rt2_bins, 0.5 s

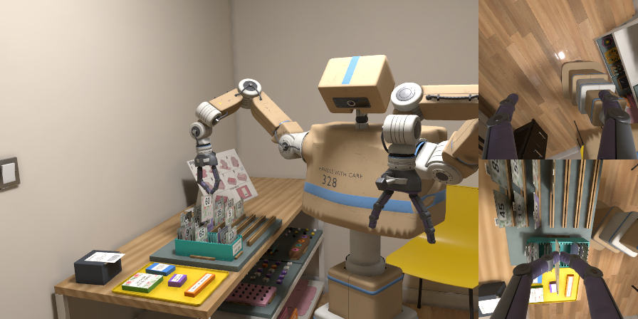R 230 -538 242, -6 7 -100, -47 88 9, 0, tips 0 -4 145, 0 7 146. L 287 291 295, 0 0 -100, 0 -100 0, 126, tips 0 75 146, 0 -74 147. Base. Camera 1202 824 659, -63 -76 -18, -77 64 -5

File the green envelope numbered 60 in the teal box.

0 147 137 89 130 123 128 255 128 128 128 128 128 128 128 128 128 128 128 128 0 128 128 128 128 128 128 128 128 128
